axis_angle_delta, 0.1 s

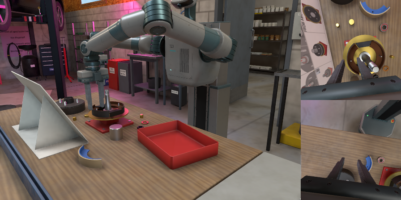R 431 -360 137, 0 0 -100, -6 100 0, 50. L 610 -39 107, 0 0 -100, -100 -6 0, 47. Camera 1043 963 437, -57 -77 -28, -80 60 -2

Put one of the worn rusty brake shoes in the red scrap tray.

right position: 0.0 0.0 0.0
left position: 0.2 0.0 -2.0; rotation: 0.22 0.96 -0.19 0.1
